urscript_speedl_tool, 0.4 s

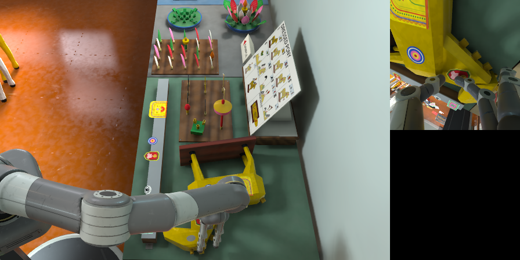R 11 1183 585, -30 92 24, 19 30 -93, 20, tips 0 -34 175, 30 107 171, 0 9 176, -30 113 167. Base. Camera 1266, -1 78 63, 100 1 0

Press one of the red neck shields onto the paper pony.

speedl(in_tool([0.000, 0.000, 0.000, 0.00, 0.00, 0.00]), a=5)
rq_move(221)
set_thumb([0.000, 0.000, 0.000])
set_index([0.000, 0.000, 0.001])
set_middle([0.000, -0.007, -0.001])
set_ring([0.000, 0.014, -0.013])
set_base([0.000, 0.000, 0.000])
